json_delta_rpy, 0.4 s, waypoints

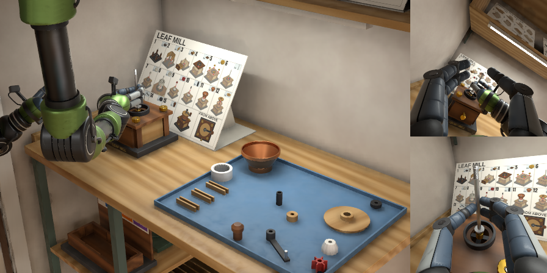R 546 117 176, 96 29 0, 29 -96 3, 4, tips 0 -12 145, 12 10 146, -12 9 147. L 334 182 247, 92 12 37, -6 -89 45, 30, tips 0 24 145, 12 -23 146, -12 -23 146. Base. Camera -571 -1283 880, 64 63 -44, 70 -72 -3

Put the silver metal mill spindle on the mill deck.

{"right": {"position": {"x": -0.4, "y": -0.3, "z": -5.2}, "grip": 0.00, "thumb": {"thumb_x": 0.0, "thumb_y": 7.1, "thumb_z": -2.3}, "index": {"index_x": 0.0, "index_y": -4.4, "index_z": -1.7}, "middle": {"middle_x": 0.0, "middle_y": -6.2, "middle_z": -1.9}}, "left": {"position": {"x": -0.1, "y": 0.1, "z": 0.0}, "thumb": {"thumb_x": 0.0, "thumb_y": 0.1, "thumb_z": 0.0}, "index": {"index_x": 0.0, "index_y": -0.1, "index_z": -0.1}, "middle": {"middle_x": 0.0, "middle_y": 0.1, "middle_z": -0.2}}, "base": {"forward": 0.0, "left": 0.1, "turn_left": 0.0}}
